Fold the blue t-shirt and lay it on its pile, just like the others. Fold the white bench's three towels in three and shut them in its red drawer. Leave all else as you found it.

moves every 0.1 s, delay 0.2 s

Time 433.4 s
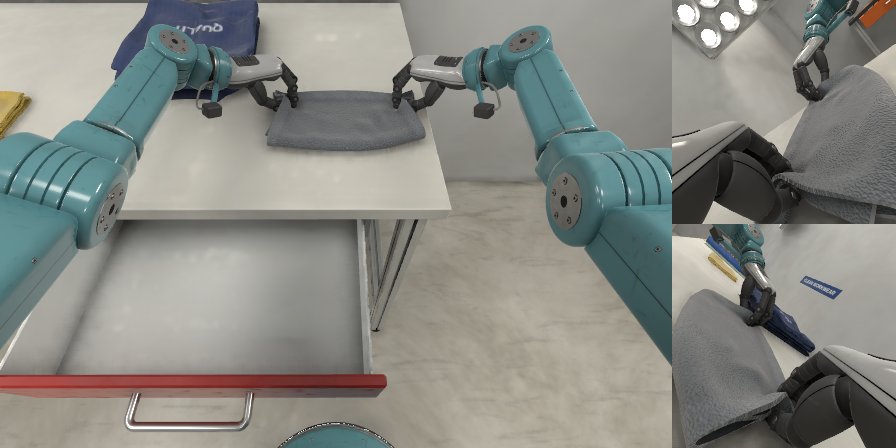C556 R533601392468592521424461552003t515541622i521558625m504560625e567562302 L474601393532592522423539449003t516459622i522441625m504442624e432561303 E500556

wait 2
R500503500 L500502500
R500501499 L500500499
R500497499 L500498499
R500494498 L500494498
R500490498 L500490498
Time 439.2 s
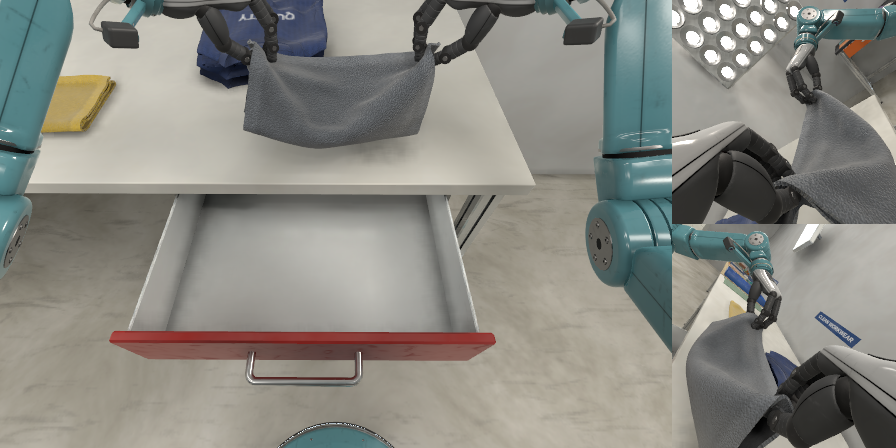C556 R532561365468593518419463546003t516541622i521558624m504559624e580571295 L473562365532593519420538453003t516459622i521442625m504442624e409565294 E500556

hold
R502501501
hold
hold
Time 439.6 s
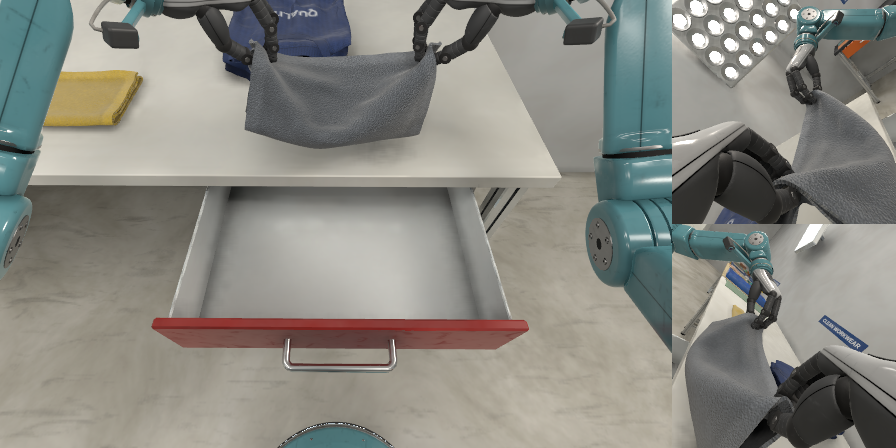C556 R532561365468593518419463546003t516541622i521558624m504559624e580571295 L473561365532593519420538453003t516459622i521442625m504442624e409565295 E500556

hold
hold
hold
hold
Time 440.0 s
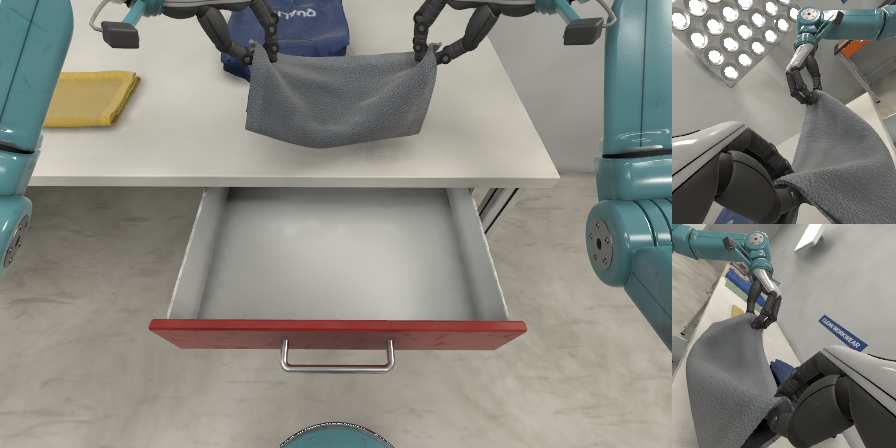C556 R532561365468593518419463546003t516541622i521558624m504559624e580571295 L473562365532593519420538453003t516459622i521442625m504442624e409565294 E500556

hold
hold
hold
hold
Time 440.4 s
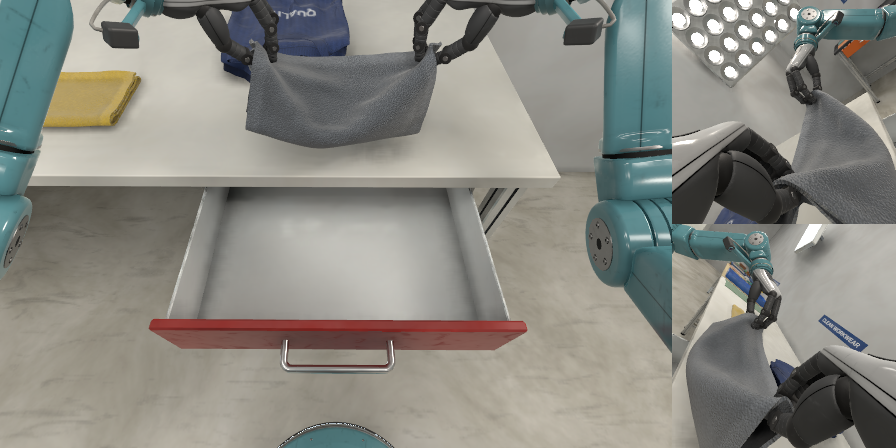C556 R532561365468593518419463546003t516541622i521558624m504559624e580571295 L473562365532593519420537453003t516459622i521442625m504442624e408565294 E500556

hold
hold
hold
R500500497 L500500497
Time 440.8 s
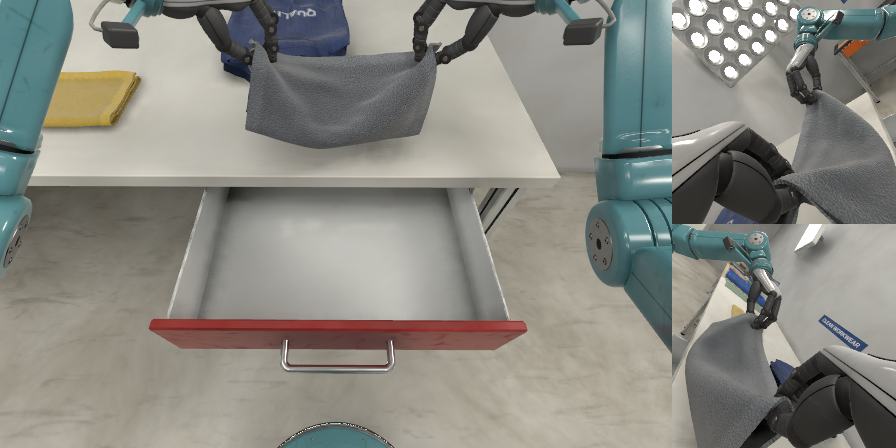C556 R532561365467593518419463546003t516541622i521558624m504559624e580571295 L473562365532593519420537453003t516459622i521442625m504442624e408565294 E500556

R500500493 L500500493
R500500491499500500500 L499500491499500500500
R500500491 L499500491
R499500491 L499500491499501500500
R499500490499499499500 L499500490499501501500
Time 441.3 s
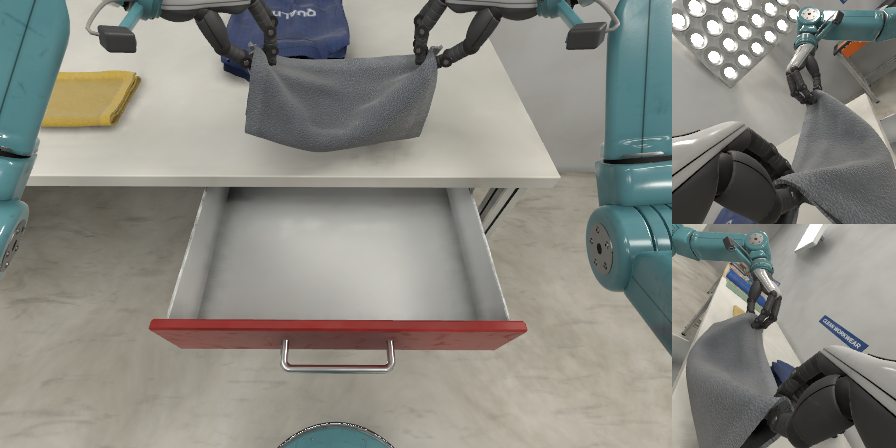C556 R532561362468593517420463547003t516541622i521558624m504559624e581573294 L473562362532593519420537453003t516459622i521442625m504442624e407566293 E500556

R499500489 L499500490
R500500488 L500500489499501500500
R500500487499500500500 L500500487498501500500
R499500486498499500500 L499500485
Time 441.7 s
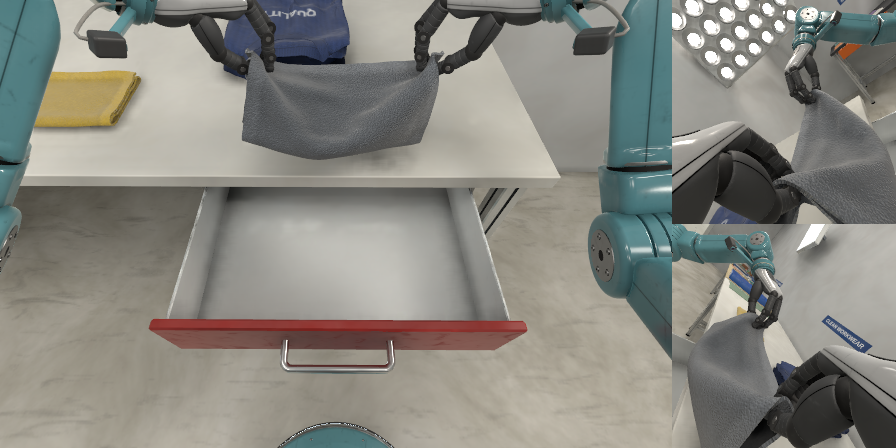C556 R532561359468593516419464546003t516541622i521558624m504559624e581574293 L472562359531593517419536453003t516459622i521442625m504442624e405566292 E500556

R499501485498499500500 L498500484498501501500
R499500483498499499500 L499500484
R500501482 L499500483498501500500
R499501481498499499500 L499501481498501500500
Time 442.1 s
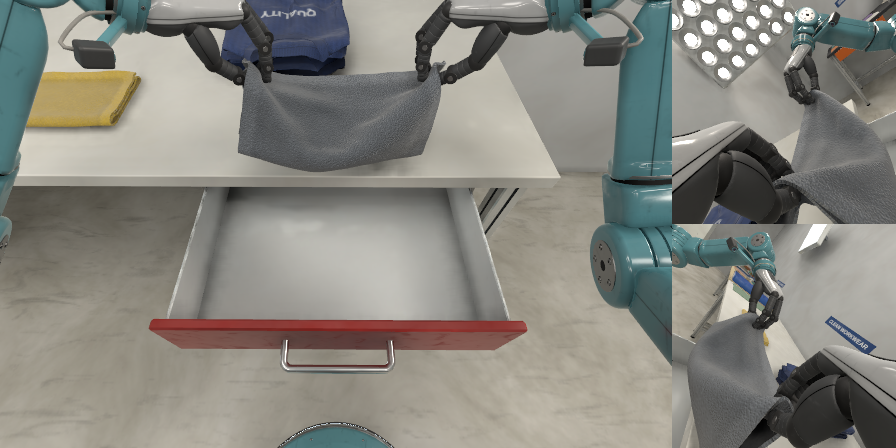C556 R532562352468594514418465546003t516541622i521558624m504559624e583577290 L472562352531594515418534454003t516459622i521442625m504442624e402568289 E500556

R499501480 L499501479498501501500
R499501479498500500500 L499501479498501501500
R499502478497499500500 L499501478497501501500
R498502477497499499500 L499501477497502501500
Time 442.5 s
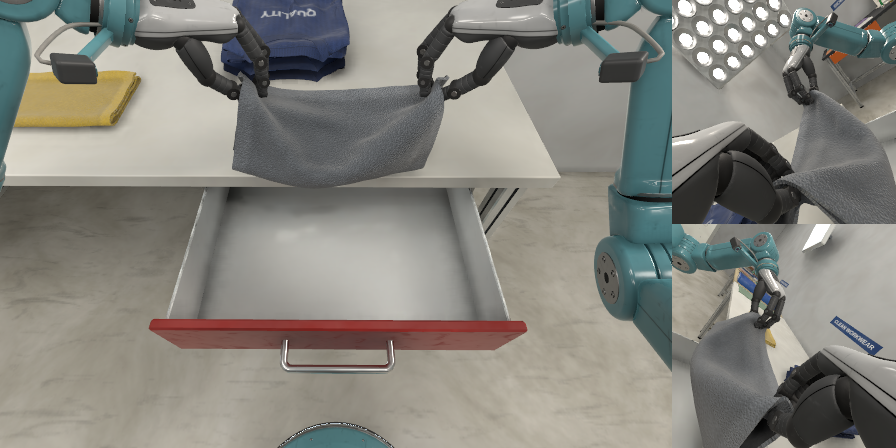C556 R531562344469594512418467546003t516541622i521558624m504559624e585579288 L471562344531594512418533454003t516459622i521442625m504442624e400569287 E500556

R499504476496498499500 L498504476496502501500
R499507475495498499500e508506491 L498507475495502501500
R498511474495497499500e514505488 L499510474495502501500
R498514473495497499500 L499514473495503501500
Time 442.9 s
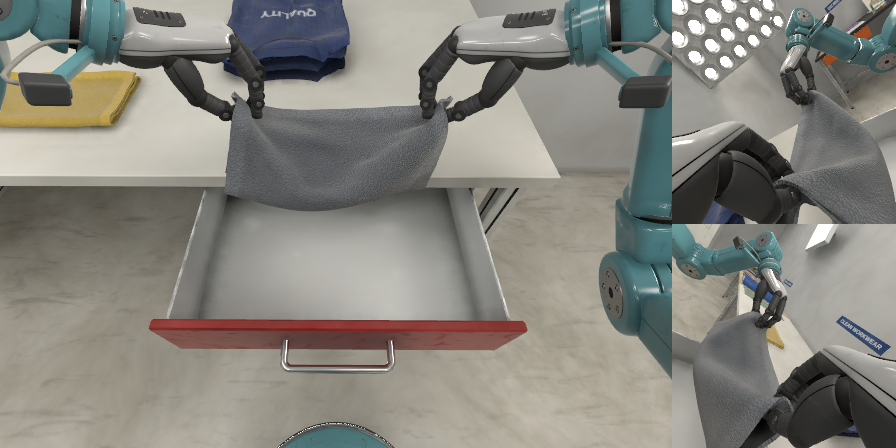C556 R531563333470595507417470547003t516541622i521558624m504559624e587583284 L471564333529595507416529454002t516459622i521442625m504442624e395571282 E500556

R498517474494497499500 L499517474494503501500m500503499
R498519477494497499500 L499519477494503501500
R499520481494498499500 L499520481494503501500i499509497
R500521484495498499500 L499521484495503501500
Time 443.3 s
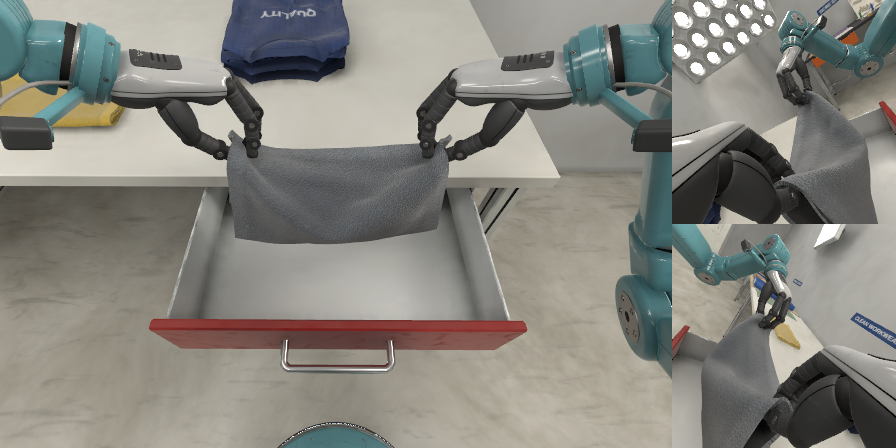C556 R530569323471596500415475545003t516541622i521558624m504559624e591585279 L470569323528596500414525455002t516459622i521442625m504442624e392573278 E500556

R500521488496498499500 L500522488496502501500
R500522491496498499500 L500522491496502501500
R500523494496498499500 L500523494496502501500
R500525495497498499500 L500525495497501501500
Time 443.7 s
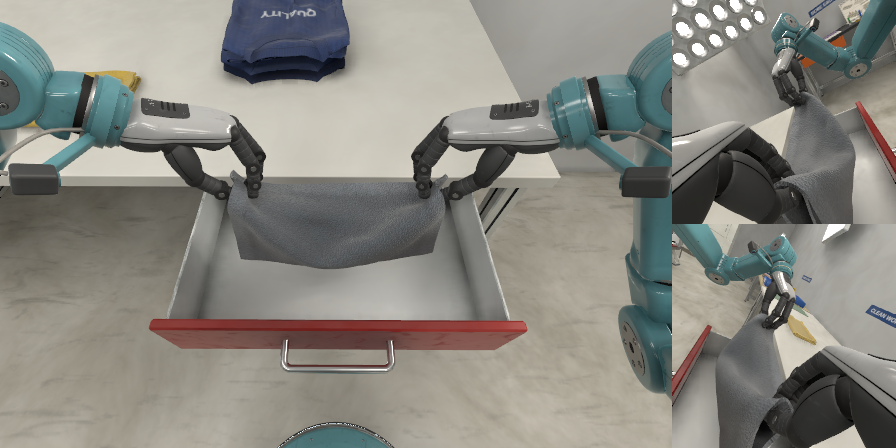C556 R530578316473596492413479545003t516541622i521558624m504559624e592590273 L470578316527596492412521456002t516460622i520442625m504443624e390577273 E500556

R499525495497498499500m500497499 L500525496497501501500
R499524496497499499500 L500524496497501501500
R500523498497499499500 L500523498497501501500
R501522499498499499500e497507490 L500522499498502501500
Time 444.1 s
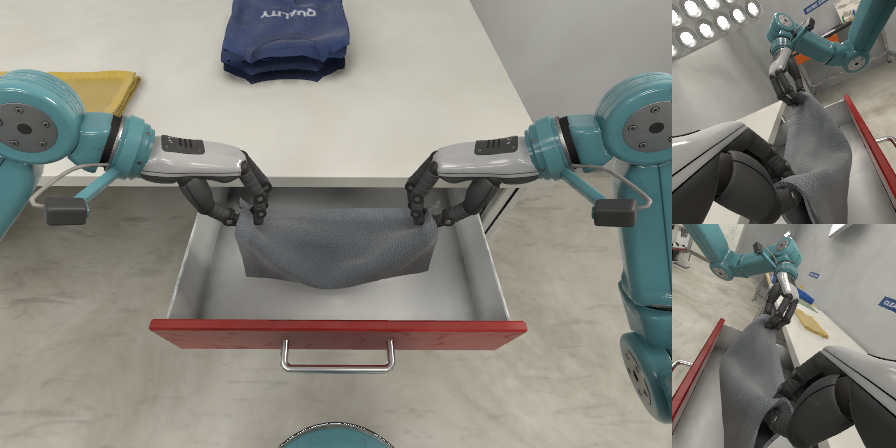C556 R530588313474596486411482543002t516541622i521558624m504559624e593594267 L470588313525596486411517457002t516460622i520442625m504443624e390580268 E500556

R500519500499499499500m500497499 L500519499
R500517500 L500517500
R500516500 L500516500499500501500
R500515501500500499500 L500515501
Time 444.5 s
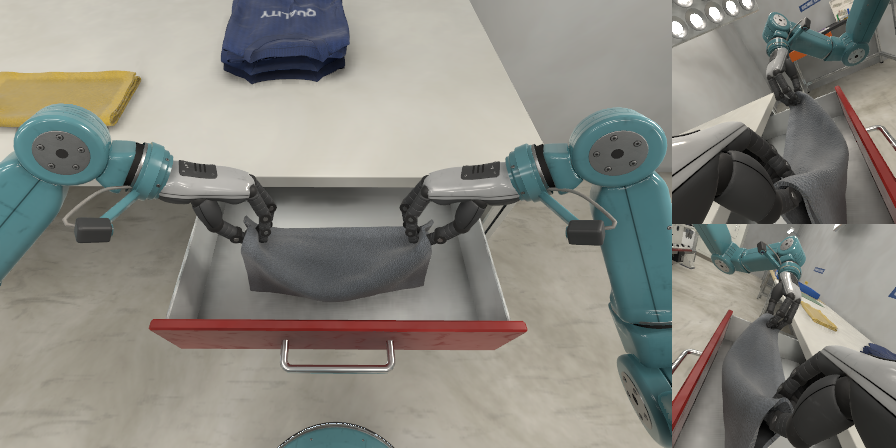C556 R530597312476596483411485542002t516541622i521558624m504559624e592597262 L470597312524596483410515459002t516460622i520442625m504443624e390583265 E500556

R500513501499500499500 L500513501i500509497
R500511501 L500512501
R500510501 L500510501
R500510501 L500510501
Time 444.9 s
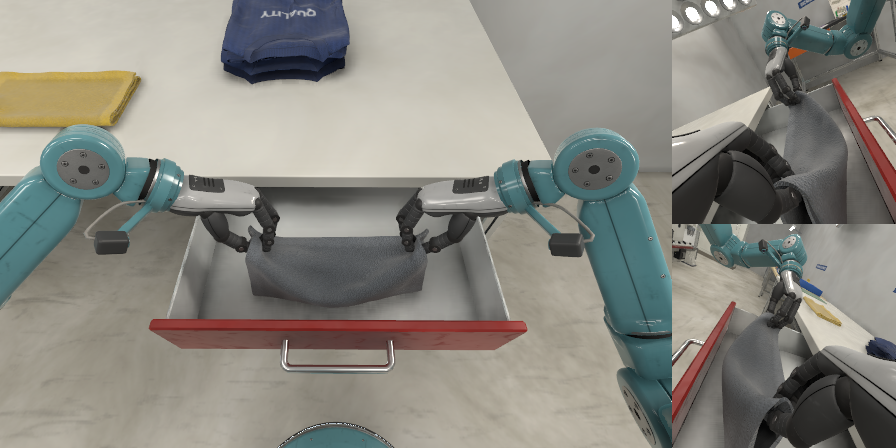C556 R530604312477596482410486542002t516541622i521558624m504559624e592598260 L470604312523596482410514458002t516460622i520442625m504443624e391585264 E500556

R500509501 L499509501500500501500
R500508501 L499508501
R500508502 L500507502
R500507502500500499500 L500507502
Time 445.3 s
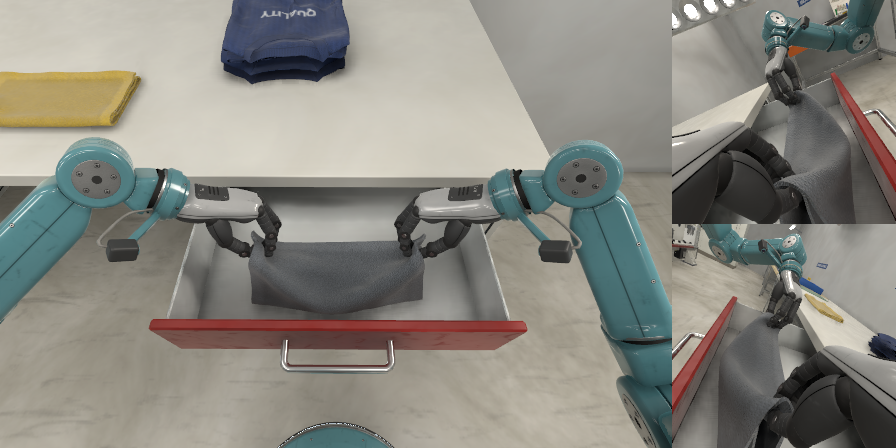C556 R530608313477596482410486542002t516541622i521558624m504559624e592599258 L470608313523596482410514458002t516460622i521443625m504443624e391586262 E500556

R500504501 L500504501
hold
hold
L500500500
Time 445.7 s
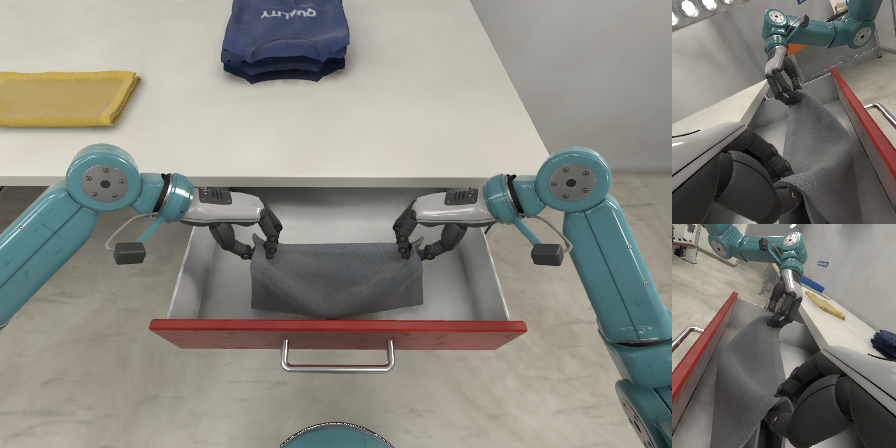C556 R530611313478596482410487542002t516541622i521558624m504559624e592600257 L470611313522596482410513458002t516460622i521443625m504443624e392587262 E500556

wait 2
R501501498 L500501498
R500503496 L500503496
R500504495 L500504495
R500504496 L500504496
R500504496 L500504496
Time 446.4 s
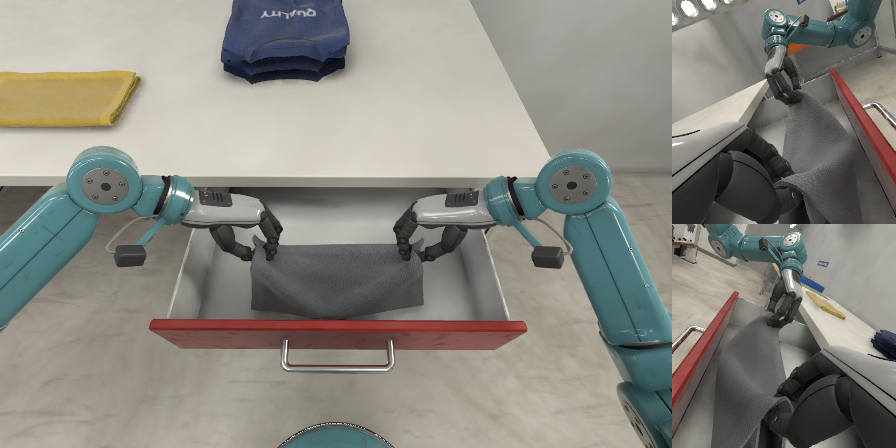C556 R530611313478596482410487542002t516541622i521558624m504559624e592600256 L470611313522596482410513458002t516460622i521443625m504443624e391587261 E500556

R500505496 L500504496
R500505496 L500505496
R500506497 L500506497
R500507497 L500507498
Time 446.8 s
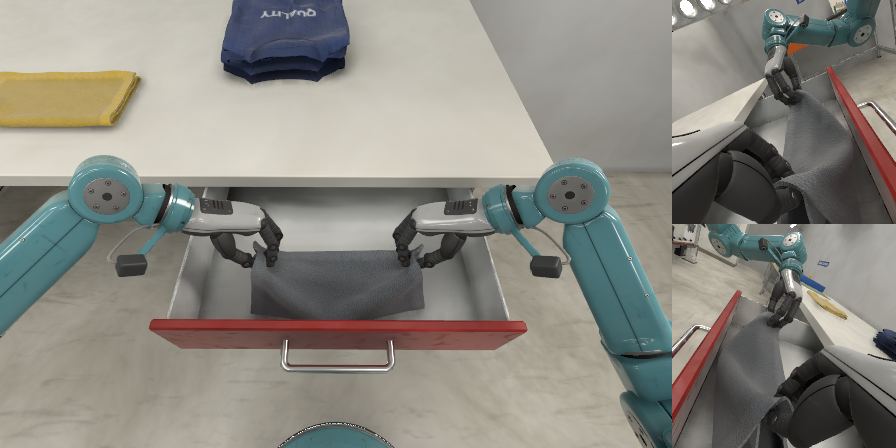C556 R530613311478596482410487542002t516541622i521558624m504559624e592601254 L470613311522596482410513458002t516460622i521443625m504443624e391587260 E500556

R500508498 L499508499
R501508501501500500500 L499508501501500500500
R501509504502499500500 L499509503502500500500
R501509507502500500500 L500509506502500500500
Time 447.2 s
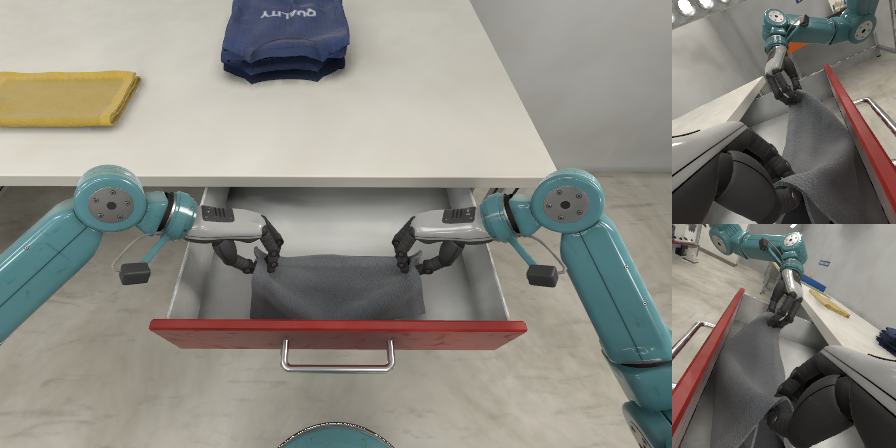C556 R530616310478596482410487542002t516541622i521558624m504559624e592601252 L470616310522596482410513458002t516460622i521443625m504443624e391588258 E500556

R501508509503500500500 L500509509503500500500
R501507510504500500500 L500507511504500500500
R500506510505500499500 L499506510505500501500
R500505511506501499500e494503500 L499505511506499501500
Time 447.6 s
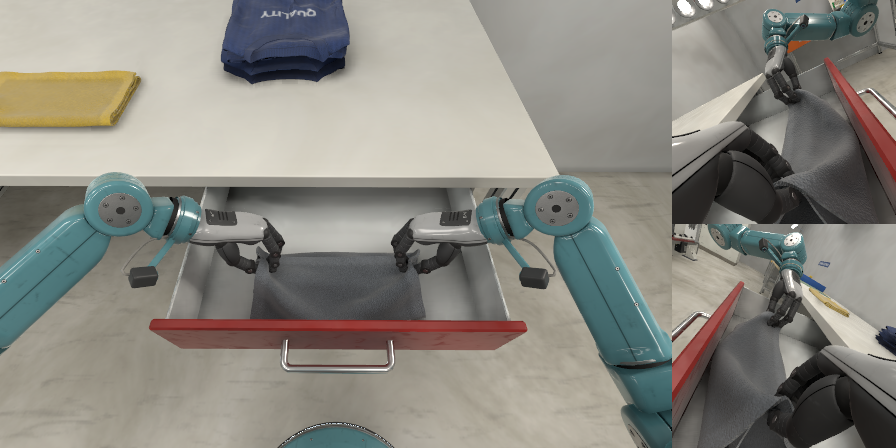C556 R530620312478596485410485542002t516541622i521558624m504559624e592602252 L470620312522596485410515459002t516460622i521443625m504443624e392589258 E500556

R500504512506501499500 L500504512506499501500t500490497
R500504512506501499500 L500504512506500501500
R500504512506501499500 L500504512506500501500
R500505511506500500500 L500505511506499500500m500503499
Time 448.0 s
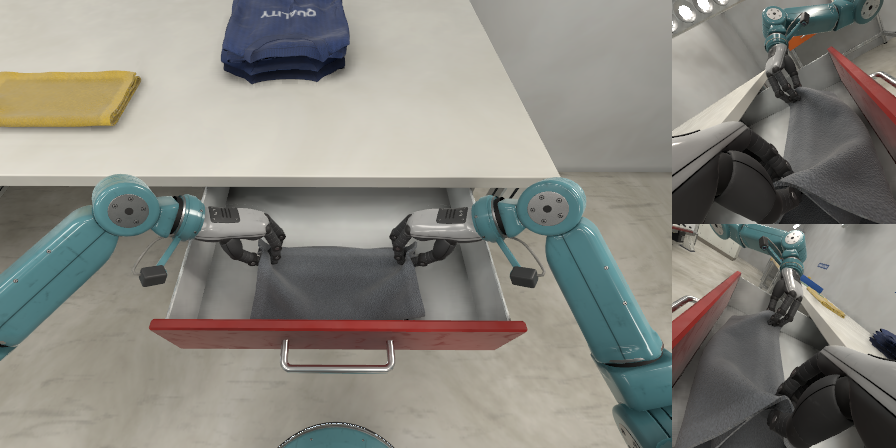C556 R530622317478597493410483541002t516541622i521558624m504559624e590602252 L469622317521597493410517459002t516460622i521443625m504443624e393590258 E500556

R501506511506500500500 L500506510506499500500i500510497
R501506510505501500500 L500506510505499500500
R500507509505501500500 L500506510505500500500m501504499
R500507509505500500500 L500506509505500500500t500489496
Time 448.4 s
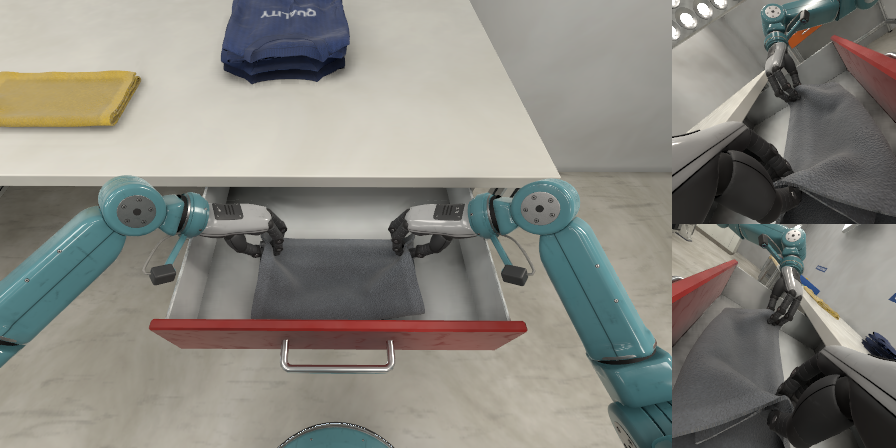C556 R531624323479598502410480540002t516541622i521558624m504559624e589603252 L469624323521598501410520460002t516460623i521442625m504443624e394591258 E500556

R500506508504500500500 L499507508505499500500i499510496
R500505507504501500500 L499506507504499500500m500504498
R500505506504501499500 L500505506504500500500
R501505506504500499500 L500505506503500500500
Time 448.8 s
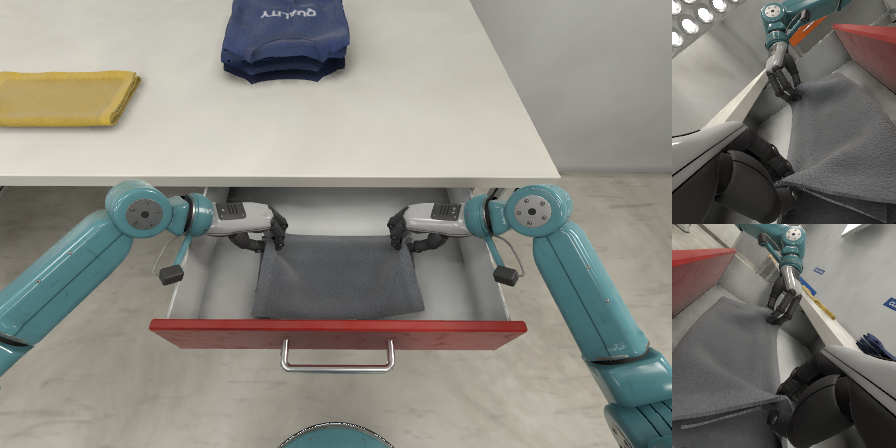C556 R531627327479597508411477539002t516541622i521558624m504559624e588603252 L469627327521597508411522461002t517460623i522443625m505443625e395592258 E500556

R500505506503500500500 L500505505503500500500
R500505505502500501500 L500504505503500500500
R500504504502500500500 L500504504
R500503503502501500500 L500504503502499500500
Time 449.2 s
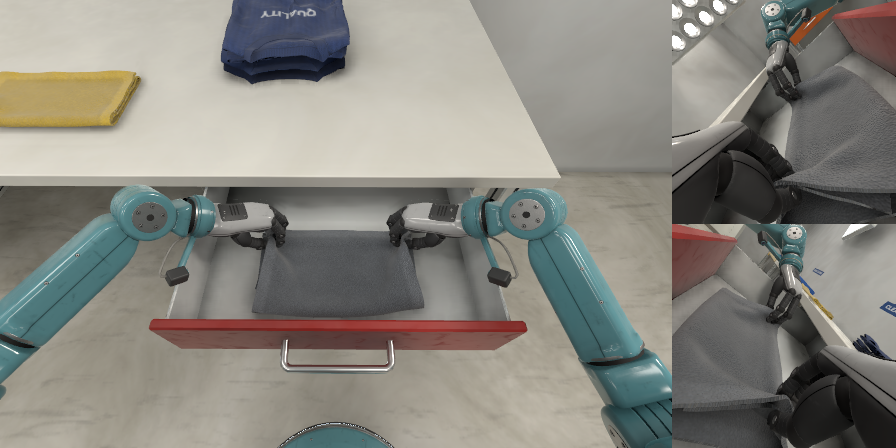C556 R531629329480597513411476538002t516541622i521558624m504559624e588603252 L469629329521597513411524462002t516460623i521443625m504444625e396593258 E500556

R500503503502501500500 L500503503
R500503503502500500500 L500503503502500500500
R500503503 L500502503
R500501501501500500500 L500501501501500500500
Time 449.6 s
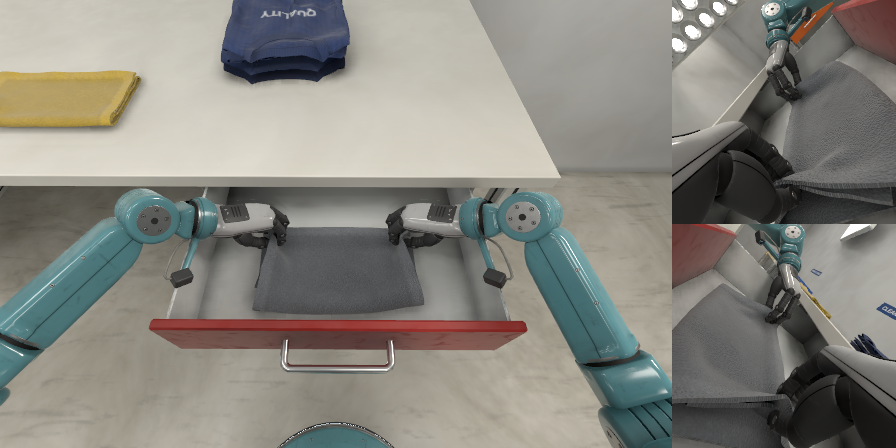C556 R531631331479597516411475538002t516541622i521558624m504559624e587604251 L469631331521596516411525462002t516460623i521443625m504444625e397593258 E500556

R500500500
hold
hold
hold
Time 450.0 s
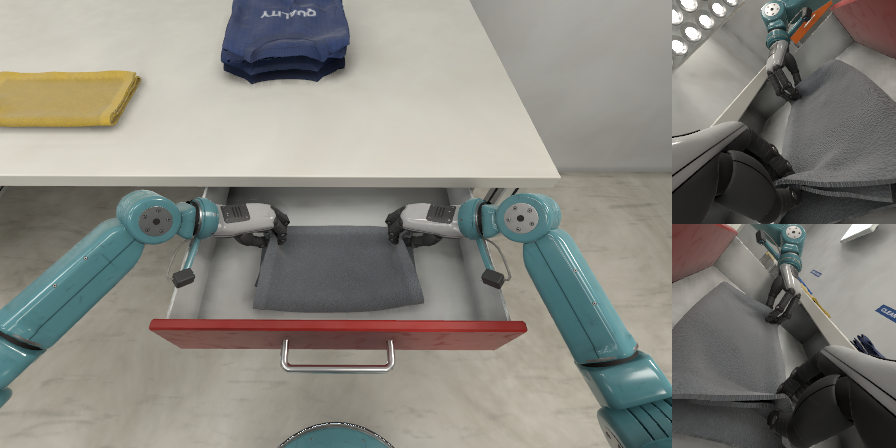C556 R531631332479596518411474538002t516541622i521558624m504559624e587604251 L469631332521596518411526463002t516460623i521443625m504444625e397594258 E500556

R502500499t501506498i500493498 L498501500t500491497i499508497m500503499
R504501499t500499501i500498500m500501500 L496501499t499498499i499503498m500500499
R504501499t500490502i500505501m500505501 L495500499t499508501i500494500m500493500
R504500499t499491502m500504501 L495500499t499507501i500497500m500496500
R505499498t500486501i500510500m500508500 L496500499t499513502i500491501m500491501
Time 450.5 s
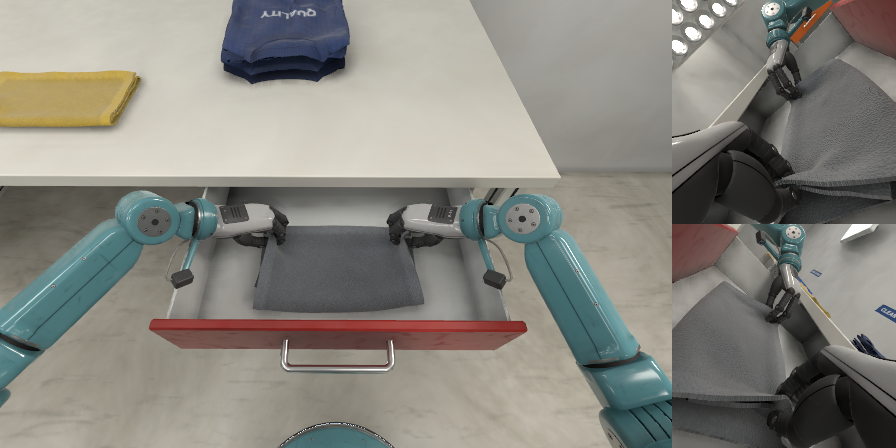C556 R531631332480596518411474538003t516540622i521558625m504559625e587604251 L468632332521596518411526463003t516460623i521443625m504443625e397594257 E500556

R505500498t500495501i500503500m500502500 L496500499t500506501i500496501m500497501
R505500499t500493500i500506500m500506500 L496499498t500508500i500492500m500493500
R504500499t500498500i500502500m500502500 L496500498t500501500i500499500m500499500
R504500499t500494500i500506500m500506500 L496500499t500506500i500495500m500494500
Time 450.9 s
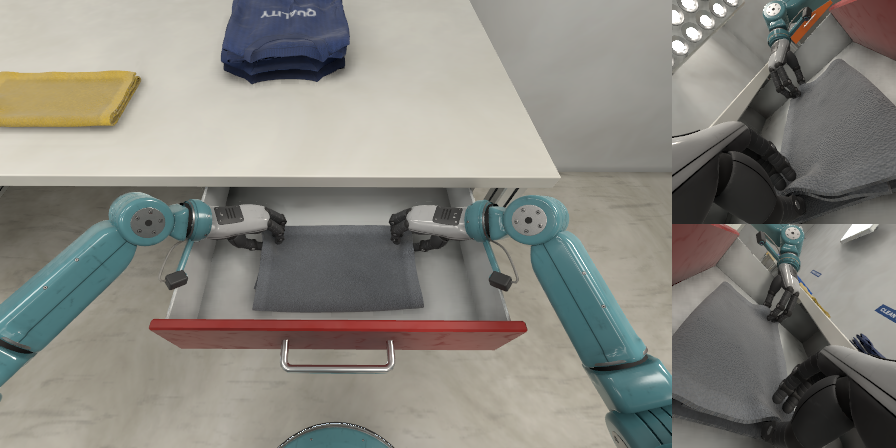C556 R533631331480596518411474538023t515528624i521566625m504566625e589604250 L466632331521596518411526463021t515471625i521435626m504435625e395593256 E500556

R504500499t500498500i500502500m500502500 L495500499t500502500i500499500m500498500
R505499499t500494500i500506500m500506500 L495500499t500507500i500493500m500493500
R504499498t500498500i500502500m500502500 L496500498t500501500i500499500m500499500
R504500498t500494500i500506500m500506500 L496499498t500506500i500494500m500494500
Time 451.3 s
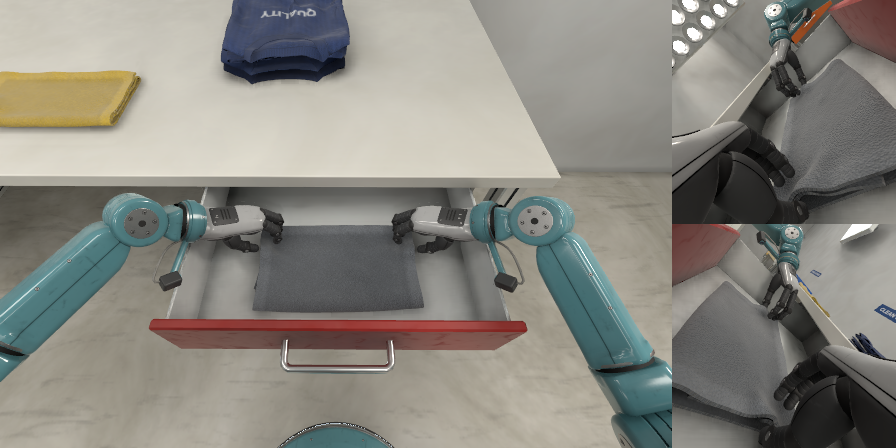C556 R535631331480596518411474538032t515523624i521571625m504570625e590603249 L465631331521596518411526463030t515476624i521431626m504431625e394592256 E500556

R504500498t500498500i500502500m500502500 L496499499t500502500i500499500m500499500
R504497498t500495500i500504500m500504500 L496497499t500506500i500494500m500494500
R503493498t500498500i500501500m500501500 L497494498500499500500t500501500i500499500m500499500
R503490498500501500500t500496500i500503500m500503500 L497490497t500504500i500496500m500496500
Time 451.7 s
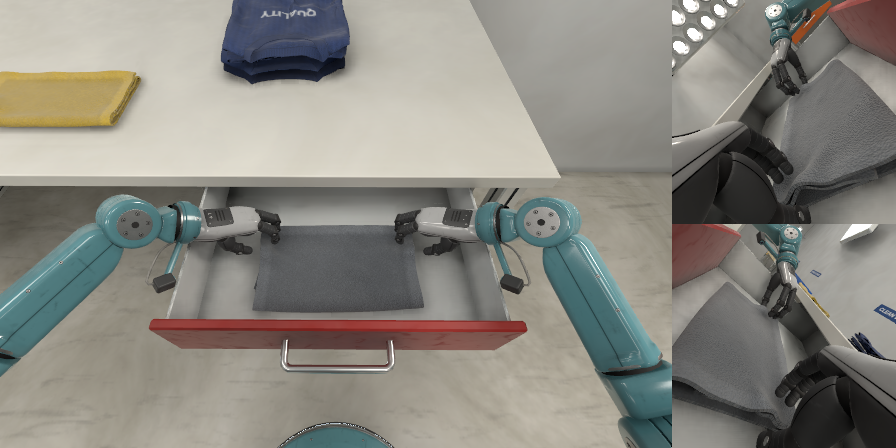C556 R537631330480596518411474538042t515519624i521575625m504575625e591603248 L463631330521596518411526463040t515480624i521426626m504426625e392591254 E500556

R503489497t500498500 L498488497500499500500t500502500i500499500m500499500
R502486496500502500500t500498500i500503500m500503500 L498486496499498500500t500503500i500497500m500497500
R501482496500503501500t500498500 L498483496500497500500m500499500
R501478496500504501500e501500498 L499479495500497500500t500502500i500498500m500498500
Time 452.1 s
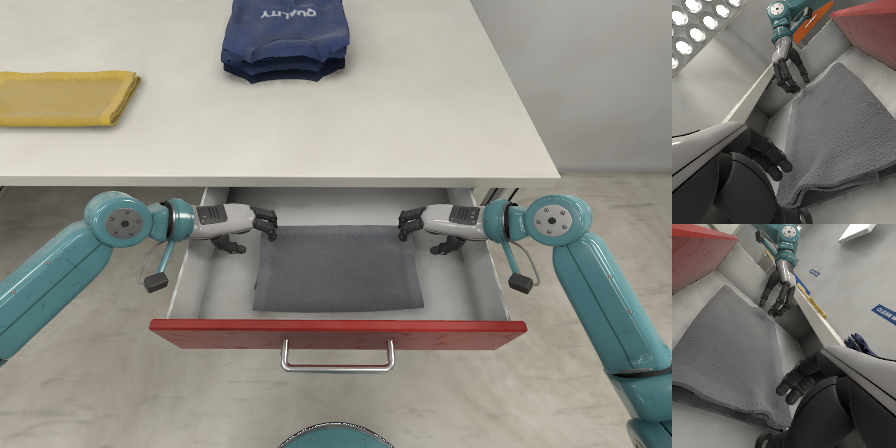C556 R538628329480596518411474539047t515516624i521578625m504578625e593602248 L462627329520596518411526462046t515484624i521423626m504423625e391590254 E500556

R501476495500504500500 L500476495500496499500i500498500
R500473495500505500500 L500473496500495499500
R500471496500506501500 L500471496500494499500t501501500m500499500
R500470497500506501500 L500470497500494500500
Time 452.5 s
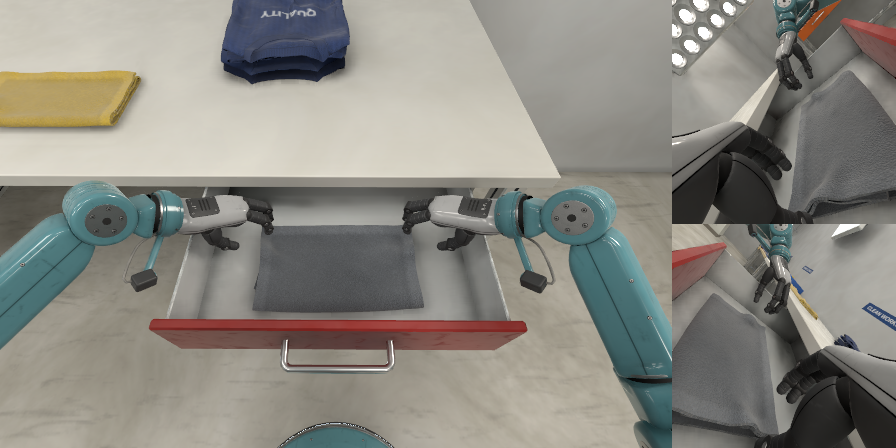C556 R539617326480596519414474544051t515514624i521580625m504580625e594602247 L461617327520596519414527456050t515486624i521420626m504421626e387587253 E500556

R500471498500506500500 L500470498500494500500
R500472500500506500500 L500472499500494499500
R500474500499506501500 L500474500500494499500
R500477500499505501500e497498510 L500477500500495499500
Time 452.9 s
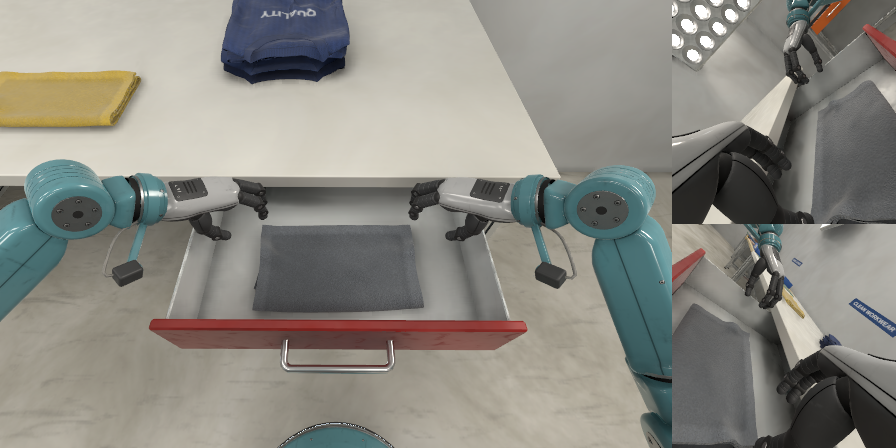C556 R539606325481596521418473551051t515514624i521580625m504580625e595601249 L461606326519596521418527450052t515486624i521420626m504420626e386585254 E500556

R499480500500505501500 L501479500500495499500e503499506
R499483500500504500500 L500483500500496500500e503500506
R500486500500503500500 L500487500500497500500
R500489500500503500500 L500489500500497500500
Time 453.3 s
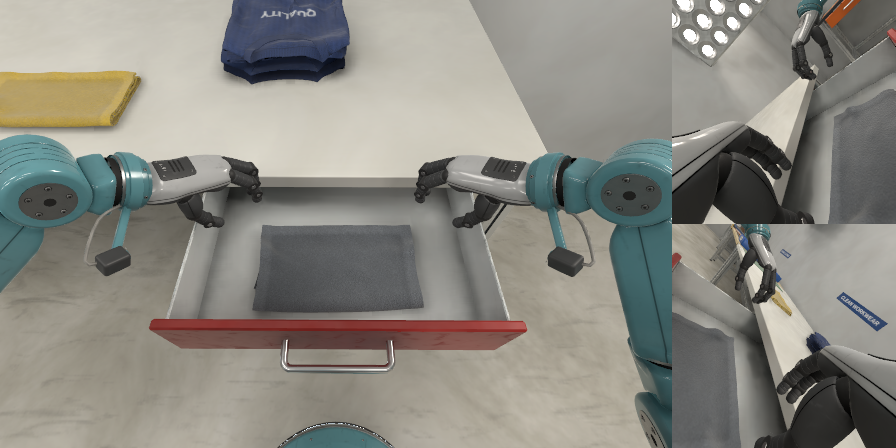C556 R539595326482596522423472558051t515514624i521580625m504580625e594599255 L461595326518596522423528442052t515486624i521420626m504420626e386584257 E500556

R500492500 L500491500
R500495500 L500495500500499500500
hold
hold
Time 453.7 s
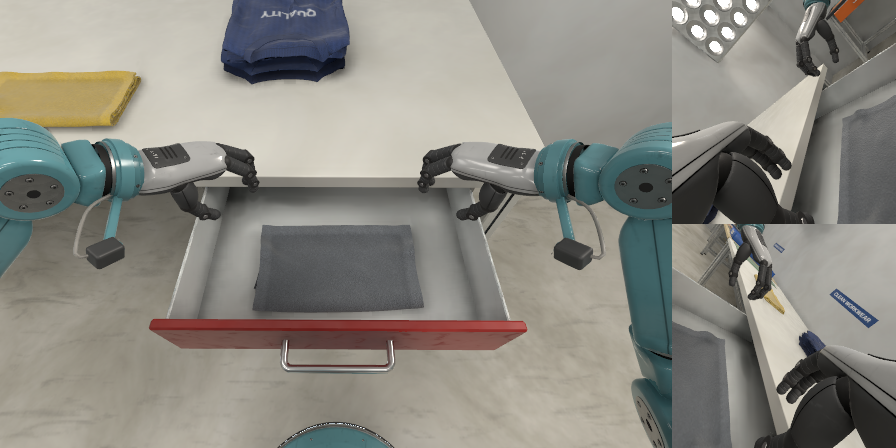C556 R539591326483596523425472560051t515514624i521580625m504580625e594599256 L461591326517596523425528440052t515486624i521420626m504420626e386583258 E500556

hold
R500496503i500501500m500501500 L501496503t500501500
R499492506t500499500 L501492506499501500500i500499500m500499500
R499488510499500500500 L500489510498501500500
